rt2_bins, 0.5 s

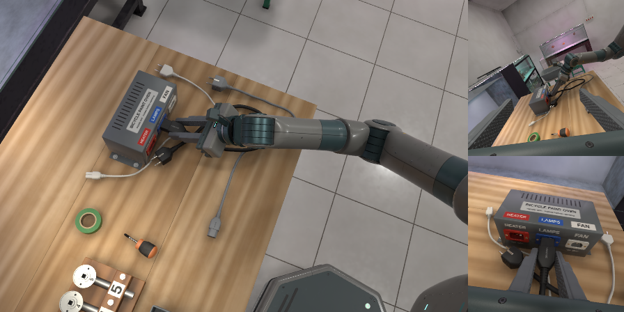R 753 -220 59, 76 11 -64, 15 -99 0, 33. L 553 244 306, 35 -92 -16, -91 -29 -31, 128. Camera 480 139 1073, 10 -34 -93, -87 -49 9

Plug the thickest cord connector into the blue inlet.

0 131 128 128 128 128 128 255 128 128 128 128 128 128 0
